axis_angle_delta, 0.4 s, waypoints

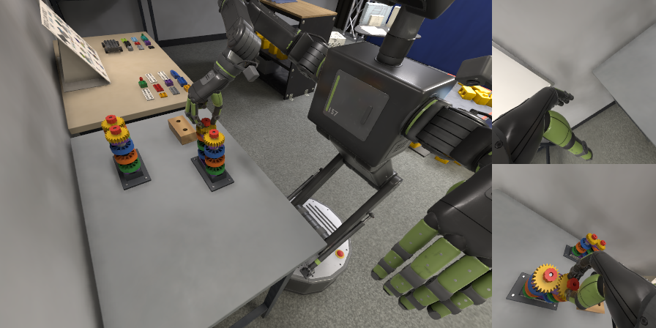R 454 -190 180, 0 -1 -100, 98 -19 1, 19, tips 15 28 124, 24 61 125, 6 64 125, -10 41 66, -22 39 59. L 417 326 309, 0 0 -100, -100 0 0, 96, tips 15 12 123, 21 -106 124, 4 -106 125, -13 -107 122, -28 -104 102. Base. Camera 669 310 565, -42 -57 -71, -84 53 7

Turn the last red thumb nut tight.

right position: 0.3 -0.1 0.0; rotation: 0.00 0.00 -1.00 50.2; gripper: 0.2; thumb: 0.1 1.2 -0.3; index: -0.1 -0.5 -0.2; middle: 0.0 -0.8 -0.2; ring: 0.0 0.0 -0.5; little: 0.2 0.1 -0.4
left position: 0.0 0.0 0.0; rotation: 0.74 -0.61 0.28 0.2
base: 0.0 0.0 0.0
